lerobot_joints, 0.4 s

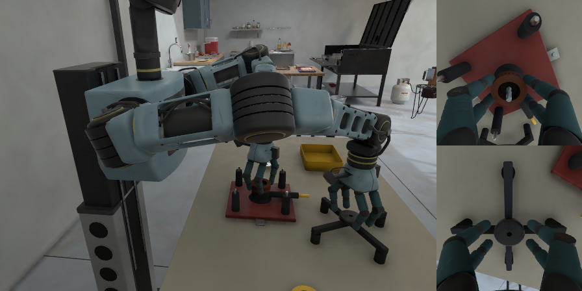R joints 108 14 -124 68 119 -71 -71, 564 -97 58, 0 0 -100, -42 91 0, 57, tips 19 -37 131, 19 37 131, -19 37 131, -19 -37 131. L joints 111 22 -110 118 -78 71 151, 347 25 61, -1 0 -100, 49 87 0, 44, tips 19 30 131, 19 -30 131, -19 -31 131, -19 30 131. Torso joints 686. Base. Camera 328 -699 474, -13 92 -38, 99 13 -2
{"right_j1.pos": 108.4, "right_j2.pos": 14.5, "right_j3.pos": -124.0, "right_j4.pos": 68.4, "right_j5.pos": 118.8, "right_j6.pos": -71.3, "right_j7.pos": -71.3, "right_grip.pos": 51, "right_thumb_x.pos": 18.9, "right_thumb_y.pos": -37.0, "right_thumb_z.pos": 130.8, "right_index_x.pos": 18.6, "right_index_y.pos": 36.6, "right_index_z.pos": 131.1, "right_middle_x.pos": -18.6, "right_middle_y.pos": 37.2, "right_middle_z.pos": 131.2, "right_ring_x.pos": -18.6, "right_ring_y.pos": -37.1, "right_ring_z.pos": 131.1, "left_j1.pos": 110.7, "left_j2.pos": 21.9, "left_j3.pos": -110.2, "left_j4.pos": 118.1, "left_j5.pos": -77.9, "left_j6.pos": 70.8, "left_j7.pos": 151.1, "left_grip.pos": 39, "left_thumb_x.pos": 18.7, "left_thumb_y.pos": 29.9, "left_thumb_z.pos": 131.5, "left_index_x.pos": 18.6, "left_index_y.pos": -30.3, "left_index_z.pos": 131.3, "left_middle_x.pos": -18.6, "left_middle_y.pos": -31.4, "left_middle_z.pos": 131.4, "left_ring_x.pos": -18.6, "left_ring_y.pos": 30.2, "left_ring_z.pos": 131.2, "t1.pos": 685.6, "forward.pos": 0.0, "left.pos": 0.0, "turn_left.pos": 0.0}

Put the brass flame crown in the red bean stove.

{"right_j1.pos": 115.5, "right_j2.pos": 22.8, "right_j3.pos": -124.8, "right_j4.pos": 79.0, "right_j5.pos": 119.0, "right_j6.pos": -72.6, "right_j7.pos": -70.4, "right_grip.pos": 54, "right_thumb_x.pos": 18.8, "right_thumb_y.pos": -38.4, "right_thumb_z.pos": 130.7, "right_index_x.pos": 18.6, "right_index_y.pos": 38.9, "right_index_z.pos": 131.1, "right_middle_x.pos": -18.6, "right_middle_y.pos": 38.4, "right_middle_z.pos": 131.2, "right_ring_x.pos": -18.6, "right_ring_y.pos": -38.3, "right_ring_z.pos": 131.0, "left_j1.pos": 111.7, "left_j2.pos": 22.2, "left_j3.pos": -109.0, "left_j4.pos": 118.1, "left_j5.pos": -76.4, "left_j6.pos": 72.0, "left_j7.pos": 150.7, "left_grip.pos": 21, "left_thumb_x.pos": 18.7, "left_thumb_y.pos": 8.7, "left_thumb_z.pos": 124.5, "left_index_x.pos": 18.6, "left_index_y.pos": 0.9, "left_index_z.pos": 120.2, "left_middle_x.pos": -18.6, "left_middle_y.pos": 0.3, "left_middle_z.pos": 120.1, "left_ring_x.pos": -18.6, "left_ring_y.pos": -0.3, "left_ring_z.pos": 120.1, "t1.pos": 686.8, "forward.pos": 0.1, "left.pos": 0.1, "turn_left.pos": 0.0}
